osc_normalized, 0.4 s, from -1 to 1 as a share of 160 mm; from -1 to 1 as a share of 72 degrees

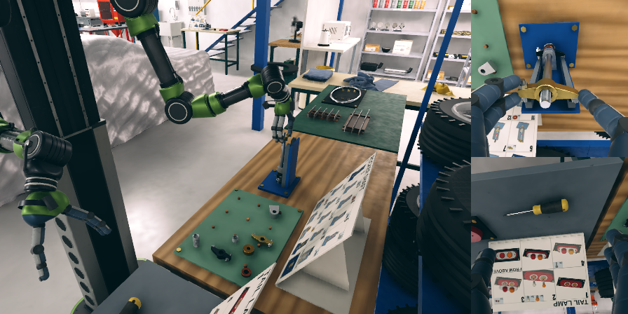R 335 -289 1079, 57 0 -82, 0 100 0, 126, tips 0 -75 146, 12 74 147, -12 74 147. L 530 461 1107, 14 -2 -99, 10 99 -1, 67, tips 0 43 145, 12 -42 146, -12 -42 146. Base. Camera 875 -511 1581, -44 75 -49, 86 51 1

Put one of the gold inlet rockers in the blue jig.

[-0.002, 0.000, 0.001, 0.000, 0.000, 0.000, -1.00, 0.000, 0.000, 0.000, 0.000, 0.000, 0.000, 0.000, 0.000, 0.000, -0.013, 0.003, -0.417, -0.012, -0.105, 0.001, 0.17, 0.000, 0.000, 0.000, 0.000, 0.000, 0.000, 0.000, 0.000, 0.000, 0.000, 0.000, 0.000]
